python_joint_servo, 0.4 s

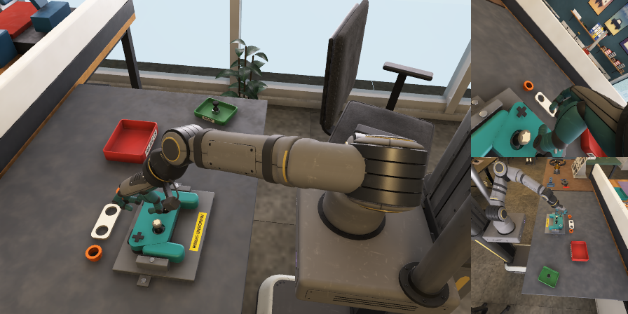R joints 96 -50 93 116 77 39 -38, 507 107 968, 1 0 -100, 100 -1 1, 20, tips 13 16 90, 14 60 91, 5 37 62. Torso joints 547. Base. Camera 263 524 1560, 8 -71 -70, -99 -13 1
arm.servo_j([1.677, -0.865, 1.627, 2.025, 1.342, 0.674, -0.667])
arm.gripper.move(0.020)
arm.move_thumb(0.013, 0.016, 0.090)
arm.move_index(0.014, 0.060, 0.091)
arm.move_middle(0.005, 0.037, 0.062)
torso.move(0.547)
base.move(0.000, 0.000, 0.000)

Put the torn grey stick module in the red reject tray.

arm.servo_j([1.522, -0.851, 1.548, 2.138, 1.314, 0.655, -0.638])
arm.gripper.move(0.019)
arm.move_thumb(0.014, 0.018, 0.090)
arm.move_index(0.014, 0.061, 0.091)
